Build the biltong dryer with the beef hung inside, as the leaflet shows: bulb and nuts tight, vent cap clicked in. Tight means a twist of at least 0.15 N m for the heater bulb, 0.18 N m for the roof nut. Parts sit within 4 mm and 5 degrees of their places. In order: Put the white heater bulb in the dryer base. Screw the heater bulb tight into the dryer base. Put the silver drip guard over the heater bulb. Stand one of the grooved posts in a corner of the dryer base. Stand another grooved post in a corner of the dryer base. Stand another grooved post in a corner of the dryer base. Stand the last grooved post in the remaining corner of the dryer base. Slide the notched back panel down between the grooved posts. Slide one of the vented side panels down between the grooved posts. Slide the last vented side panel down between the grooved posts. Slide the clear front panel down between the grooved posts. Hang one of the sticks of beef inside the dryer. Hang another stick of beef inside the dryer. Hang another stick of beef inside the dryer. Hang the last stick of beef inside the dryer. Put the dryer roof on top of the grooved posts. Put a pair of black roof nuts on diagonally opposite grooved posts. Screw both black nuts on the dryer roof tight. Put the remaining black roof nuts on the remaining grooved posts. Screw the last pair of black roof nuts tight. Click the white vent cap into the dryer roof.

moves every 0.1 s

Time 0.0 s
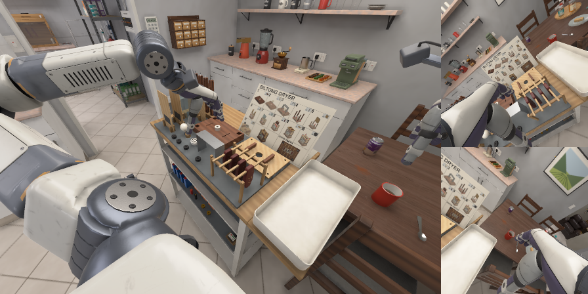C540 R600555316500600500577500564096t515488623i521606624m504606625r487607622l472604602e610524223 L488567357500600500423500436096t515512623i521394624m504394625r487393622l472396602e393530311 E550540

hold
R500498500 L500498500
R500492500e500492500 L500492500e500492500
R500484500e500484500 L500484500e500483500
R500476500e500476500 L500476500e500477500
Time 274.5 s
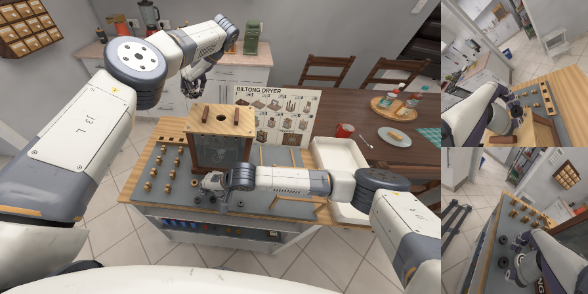C549 R491655320500600500410500545039t515519624i524574625m507574625r490540566l479539559e593594294 L475587391500600500597500523019t515471624i524436625m506436625r490457556l478458551e460537325 E506550

hold
R500504500
R500511499
R500518499e498505497 Lt502481494i498511496
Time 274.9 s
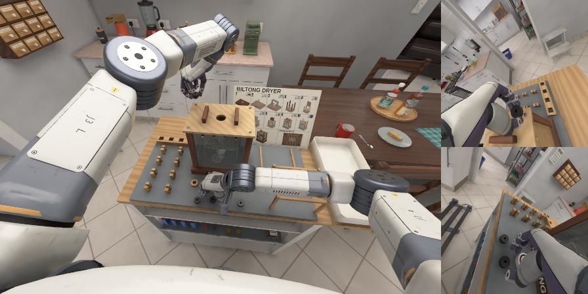C549 R491657320500600500411500545039t515519624i524574625m507574625r490540566l479539559e593594294 L475587391500600500597500523019t515471624i524436626m506436625r490457556l478458551e460537325 E506550

R501522500 Lt502482494m500507497
R500521500 Lt502483494
R500519499 Lt502483495i499510497
R500511500 Lt502482494
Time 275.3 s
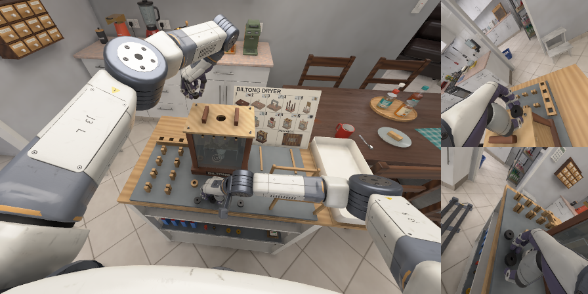C549 R491665320500600500411500545039t515519624i524574625m507574625r490540566l479539559e591598292 L475587391500600500597500523020t515471624i524436625m506437625r490457556l478458551e460537325 E506550

R500505500 Lt502480493i498511496
Lm500508497
Lt502480494
R500500500 Lt502480493i499512496
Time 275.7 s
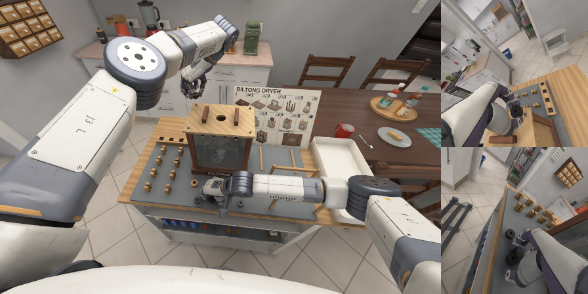C549 R491666320500600500410500545039t515519624i524574625m507574625r490540566l479539559e591598292 L475587391500600500597500523019t515471624i523436625m506436625r490457556l478458551e460537325 E506550

Rt500506500i500494500m500493500 Lt502478493i499513496m500509496
Rt500511500i500489500m500489500
Ri500489500m500489500 Lt503479493
Rt500505500i500496500m500495500 Li497512496
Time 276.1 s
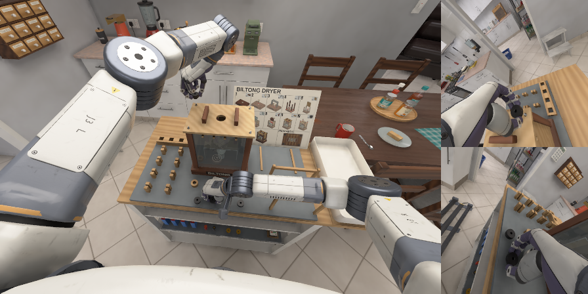C549 R491666320500600500410500545023t515527624i524564625m507565626r490540566l479539559e591598292 L475587391500600500597500523019t515471624i524437625m506436625r490457556l478458551e460537325 E506550

Rt500499500i500501500m499500500 Lt503480493i497511496m500508497
Rt501512497i499496499m499495498r500500498l500500499
Rt502523492i498489496m499490495r500500497l500500497
Rt503528490i498486496m500486494r500500497l501500497
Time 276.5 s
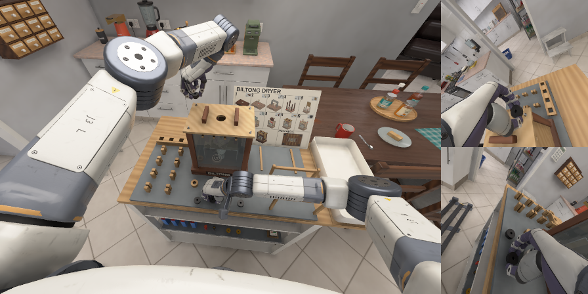C549 R491666320500600500411500545020t515529624i524564625m506564625r490540564l479539557e591598292 L475587391500600500597500523019t515471624i523436625m507436625r490457556l478458551e460537325 E506550

Rt502526490i498487495r500500497l501501497
Rt502526490i498485495m500485494r500500497l501501497
R500497500r500500497
R500488500t503525491i497487496m499486494r500500497l500500498
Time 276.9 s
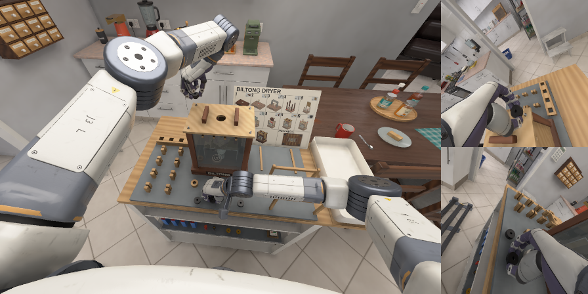C549 R491665320500600500411500545019t514529624i525563625m507564625r490540560l479540554e591598292 L475587391500600500597500523019t515471624i523436625m507436625r490457556l478458551e460537325 E506550

R500476501t504524491i497488496r500501497l500500498
R500463504t504522493i498489497m499487495l500500498
R501454508t504521493i498489497m499488495r500501498l500501498
R502447514t503520494i498490497r500501498e506468516
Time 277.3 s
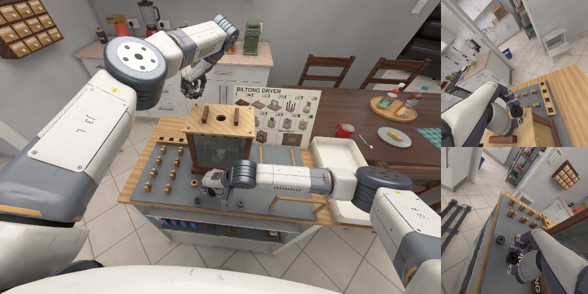C549 R491651322500600500411500545020t515529624i524563625m506564625r490541558l479540552e593593295 L475587391500600500597500523019t515471624i523436625m507436625r490457556l478458551e460537325 E506550

R502443517t502519494m500489496l500501499e505464517
R502442517t502518494m500490496r499501499l500501499e503464516
R501441514i498491497r499501499e502466513
R501441510m500491496e502466511
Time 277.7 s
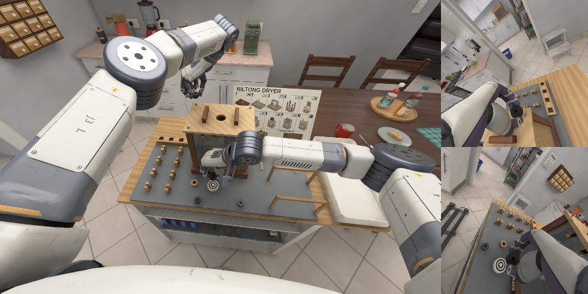C550 R492628328500600500411500545020t515529624i524563625m506564625r490542556l478542551e595579300 L475587391500600500597500523019t515471624i523436625m507436625r490457556l478458551e460537325 E506550

R500439506r500501499e502465510
R500438503
R500439501t502520494i499490497m499489496r500501500
R501440501500498500500
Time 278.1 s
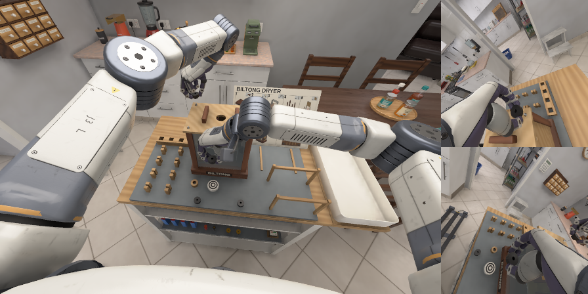C549 R492607329500600500411500545020t515529624i524563625m506564625r490543556l478542551e595566304 L475587391500600500597500523019t515471624i523436625m507436625r490457556l478458551e460537325 E506550

R504441503500496500500
R511449507500490500500
R517459512499484500500
R522474516499480500500
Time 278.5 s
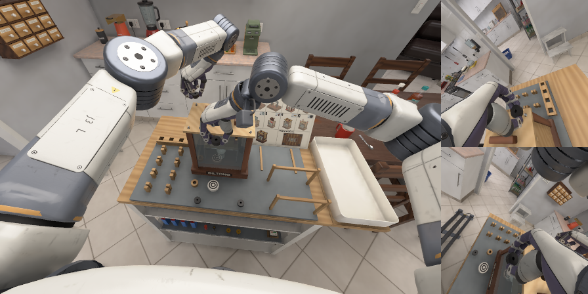C549 R497586332500600500405500530020t515529624i524563625m506564625r490543556l478542551e597556304 L475587391500600500597500523019t515471624i523436625m507436625r490457556l478458551e461537325 E506550

R524485517500479500500t502519494i498491497m500490496
R524494517500479500500 L500500501
R524497518500477500500
R527499520500474500500
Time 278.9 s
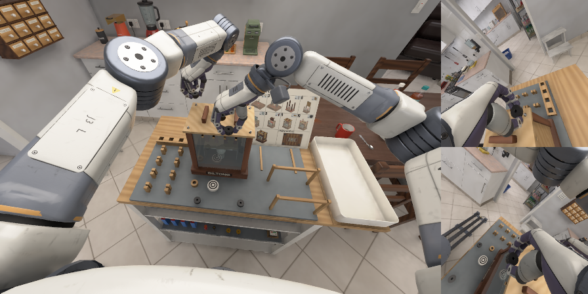C549 R506583339500600500400500501020t515529624i524563625m506564625r490543556l478542551e598558303 L475587391500600500597500523019t515471624i523436625m507436625r490457556l478458551e460537325 E506550

R531500522500471500500
R534501524500469500500e491500505
R533501524500469500500
R529502521500472499500
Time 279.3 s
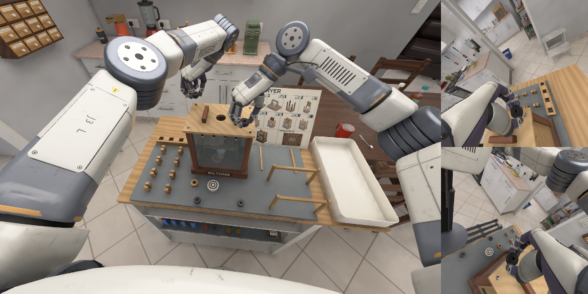C549 R519583348499600500408499462020t515529624i524563625m506564625r490543556l478542551e595558305 L475587391500600500597500523019t515471624i523436625m507436625r490457556l478458551e460537325 E506550

R523504517500477499500
R515509511500485499500
R509513506500491499500
R504511502
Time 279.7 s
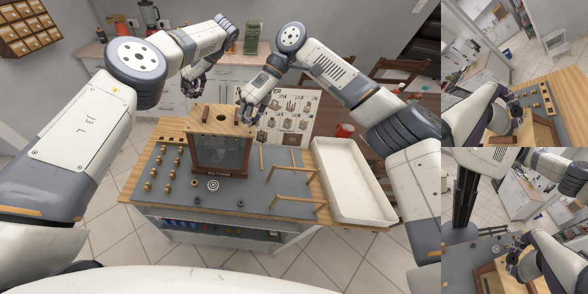C549 R525587352500600500417499445020t515529624i524563625m506564625r490543556l478542551e591559307 L475587391500600500597500523019t515471624i523436625m507436625r490457556l478458551e461537325 E506550

hold
R500500500
hold
hold
R500503500 L500504500
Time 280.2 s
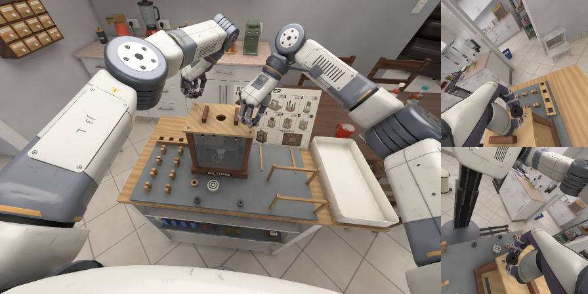C549 R525587352500600500417500445020t515529624i524563625m506564625r490543556l478542551e590559307 L475587391500600500597500523019t515471624i523436625m507436625r490457556l478458551e461537325 E506550

R500509500 L499509500
R500513499 L499514500
R500513499 L499515500
R500511500 L500513500
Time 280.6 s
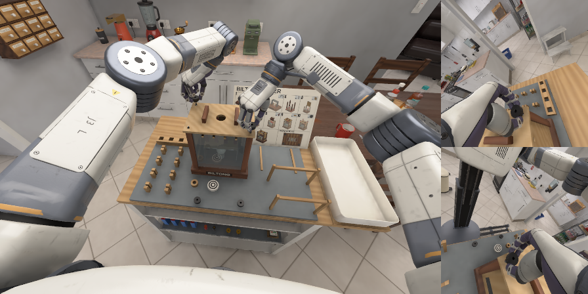C549 R525591351500600500417500445020t515529624i524563625m506564625r490543556l478542551e591561307 L474592391500600500597500523019t515471624i523436625m507436625r490457556l478458551e459539325 E506550

R500510500 L500510500
R500508500 L500506500
R500506500 L500505499
R500504500 L500504500
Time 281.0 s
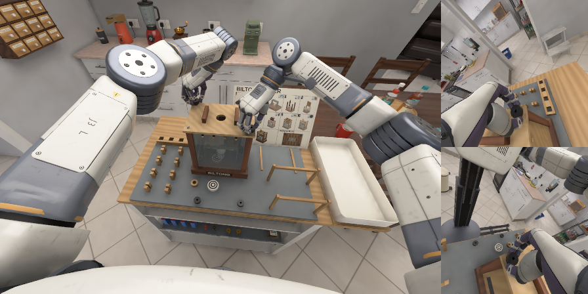C549 R525594352500600500417500445020t515529624i524563625m506564625r490543556l478542551e591563307 L474594391500600500597500523020t515471624i523436625m507436625r490457556l478458551e459540326 E506550

hold
hold
hold
hold
R500501501500507500500e508498496 L500501500500507500500e486498502
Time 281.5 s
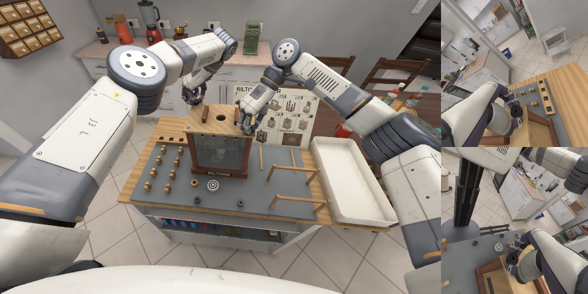C549 R524594352500600500417500445020t515529624i524563625m506563625r490543556l478542551e591563307 L474595392500600500597500523020t515471624i523436625m507436625r490457556l478458551e459541326 E506550

R500501500500517500500 L500501500500517500500
R500501500500533500500 L499501500500533499500
R500501500500546500500 L499501500500546500500t502479493i499512496m499509496e450473498
R500501501501555500500 L499501500500555500500
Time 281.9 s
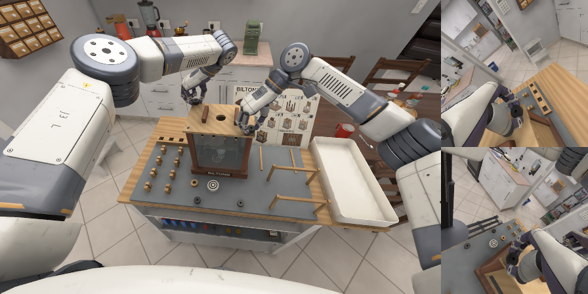C549 R525595352500600500402500479020t514529624i524563625m506564625r490543556l478542551e600564302 L474595392500600501599500485019t516471624i523436625m506437625r490457556l478458551e445535326 E506550

R500501500501557500500 L499501500499557500500e446477491
R500501500500556501500 L499501500499556499500
R500501501500554501500 L499501501500554499500e449489488
R499501501500554501500e510497492 L499501501500554499500
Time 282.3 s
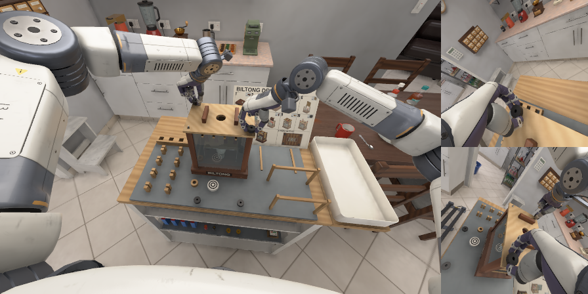C549 R525595352500600500414500551020t514529624i524563625m506564625r490543556l478542551e611562294 L474595392500600500563500422019t516471624i524436625m506437624r490457556l478458551e425528323 E506550

R499501500500555500500 L499501501500554500500
R499501500500555500500 L499501500500554500500
R500501501500554500500 L499501501500554500500e459511486
R499501502500552500500 L499501501500552499500
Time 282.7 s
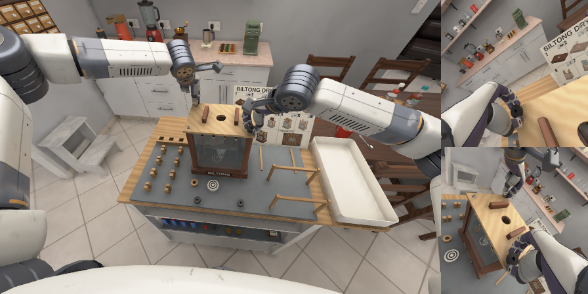C549 R525595351499600500469500595020t514529624i524563625m506564625r490543556l478542551e608561296 L474595391499600500496500400019t516471624i524436625m506437624r490457556l478458551e408530317 E506550

R500500501500549499500 L499501501500549499500
R500500501500546499500e467493523 L499501502500545499500
R500501501499544499500e465488522 L499500502500543499500
R500501500499543499500e466474520 L500500502500543499500t501478492m500508497e497533504
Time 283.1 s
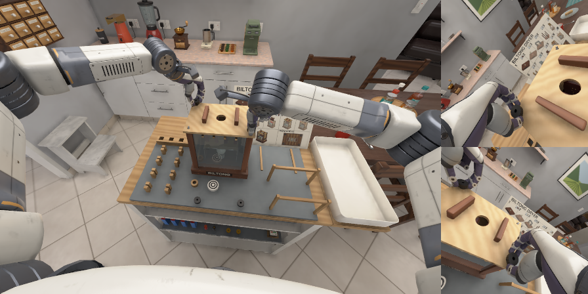C549 R525595352499600501530500595020t514529624i524563625m506564625r490543556l478542551e597558304 L474595391499600500438499421019t516471624i524436625m506437624r490457556l478458551e401537315 E506550

R500501500499543499500e467464518 L500500502500543499500e504543507
R500500500499546499500e462457516 L499500501500546500500e515550514
R500500500499551500500e458455513 L499500501500551500500
R500501500499552500500e457456509 L499501501500552500500
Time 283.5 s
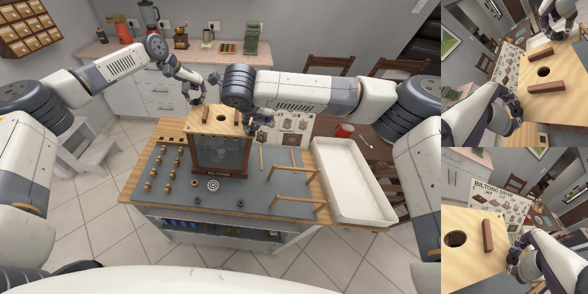C549 R525595352499600500579500561020t514529624i524563625m506564625r490543556l478542551e584544310 L474595391499600500405499470019t516470624i524436625m506437625r490457556l478458551e406553320 E506550

R501500500500551500500e457461506 L501501501500552500500
R501500500500544500500e464471503 L501501500500544500500
R500500500500527500500 L501500500500527500500
hold
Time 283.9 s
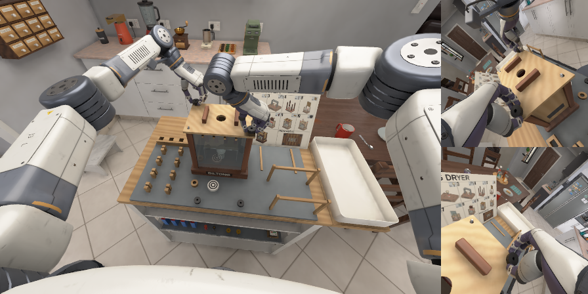C549 R525595352500600501600500508020t514529624i524563625m506564625r490543556l478542551e570532311 L474595391501600500404501526019t516470624i524436625m506436625r490457556l478458551e425553326 E506550

L499500500500502501500
R499500500500500500500 Lt501479493i498513496
hold
Rt503517495i498492498m500491496 Lt501481494i498511496m500508497
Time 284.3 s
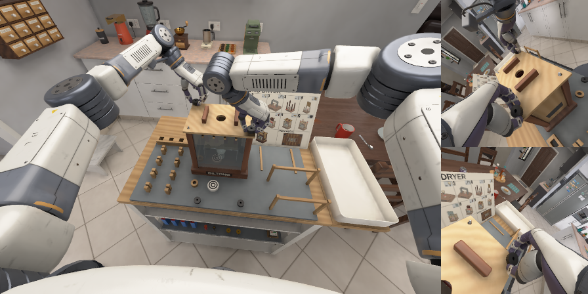C549 R525595352500600500600500507020t514529624i524563625m506564625r490543556l478542551e570532312 L474595392500600500404500528019t515470624i525436625m506436625r490457556l478458551e426553326 E506550

R500500500500498500500t501508498i499496499m500496498e499495499 L500500500500498501500t500491498i499505499m500504499
R500500500500495500500t500499500i500501500m500501500e500490497 L500500500500495500500t500501500i500499500m500499500
R500500500500485500500t500497500i500502500m500502500e503484495 L499500500500485500500t500502500i500497500m500497500
R500500500500474500500t500496500i500505500m500504500 L499501500500473500500t501504500i500495500m500496500
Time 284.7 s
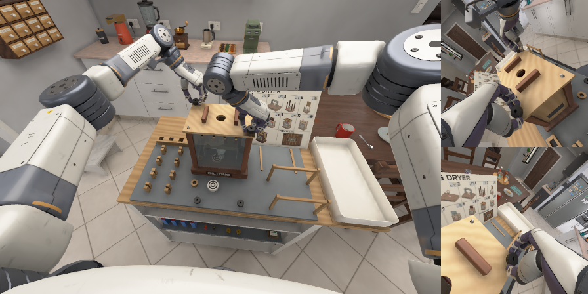C549 R524595352500600500599500515024t514526624i524565625m506565625r490543556l478542551e570528310 L474595392500600500402500520023t515473624i525435625m506435625r490457556l478458551e422553325 E506550

R500500499500461500500t500495500i500506500m500506500r500499502l500499501e521486491 L499501500500461500500t501505500i500494500m500495500r500501502l500501502
R500500499500453500500r500500504l501498505 L500500499501453500500t500504500i499495500m500496500r500502506l500501503
R500499499500448500500t501499500r500499504l500499504 L501499499501449500500i499498500r500502504l501503504
R501499499500450500500r500497504l500500505 L502498499501450499500r500503504l501501505
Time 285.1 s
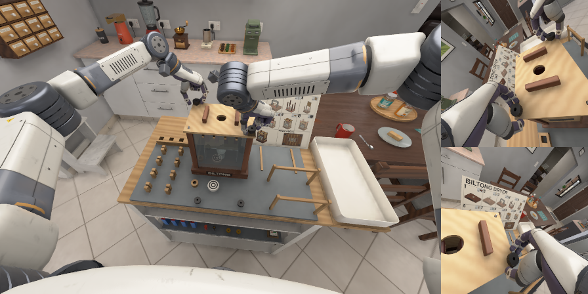C549 R525595352500600500574500567034t514522624i524570625m506571625r490543560l478540554e581524306 L474595391499600500407499463033t515477624i524429625m506429625r490459560l478460554e405553319 E506550

R501500500500453500500m501500500r500497504l500499504 L502499500501452499500r500502504
R501500501500455501500r500499505l501499504 L501500500500454499500
R500500501500454501500 L500500500500453499500l500500502e497490498
R501500500500453501500r500500502 L500500500500453499500r500500502
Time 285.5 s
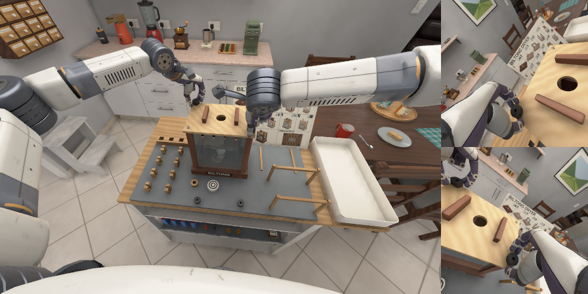C549 R524595352500600500522500598033t515523624i524571625m507571625r490540565l479539559e596526300 L474595391500600500445499416033t515477624i524429625m506429625r490461564l479460558e399548316 E506550

R501501500500451500500r500500501e537510479 L501499501500451500500
R501500500500451500500 L501500501500450500500r500499501l500500501
R501500501500452501500 L502500500500450501500r500499501
R501500501500455501500 L500501500500453501500
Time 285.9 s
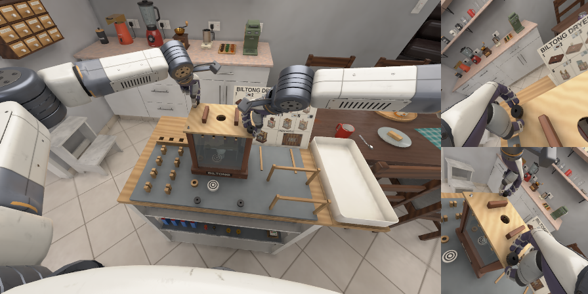C549 R524595351501600500458501591033t515523624i524571625m507571625r490540566l479539559e608530293 L474595392500600500507500400033t515477624i524429625m506429625r491460565l478461559e406546320 E506550

R501501502500457501500e513514493 L500500501500456501500e536495514
R500501501500459501500 L499500501499458500500
R499500501500458501500e505535504 L500500500499458500500
R499500501500459501500e499548510 L500501499499458500500
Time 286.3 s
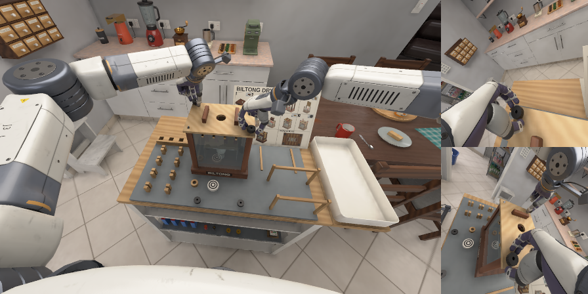C549 R524594352500600500416500554033t515523624i524571625m507571625r490540566l479539559e612538292 L474595392501600501560500420033t515477624i524429625m506429625r490460566l478461560e420544324 E506550

R501501501500454500500e489555517 L501501500499453501500
R501501501500446500500 L501501500499446501500e555503508
R500501500500444500500 L501501500499445501500e559501505
R499500500500447500500 L500501499499448500500e560498503
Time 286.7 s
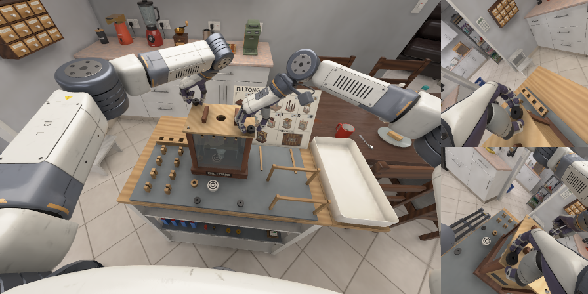C550 R525595352500600500400500491033t515523624i524571625m507571625r490540566l479539559e604554299 L474595392500600501597500475033t515477624i524429625m506429625r490460566l478461560e438545327 E506550

R499500500500453500500 L499501499499453500500e558498497
R499499500500468500500 L500498499500468500500
hold
R500500499500496499500
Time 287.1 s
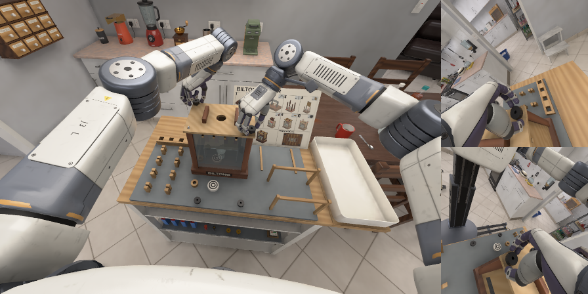C550 R525595352499600500415499448033t515523624i524571625m507571625r490540566l479539559e594555305 L474595391500600500598500520033t515477624i524429625m506429625r490460566l478461560e456545326 E506550

hold
L499500500500500500500
R500500501500501499500t500509500i500496500m500495500 L499500501500500500500t500492500i500508500m500504500
R501500500500503499500 L500500500500502500500t500491500i500509500
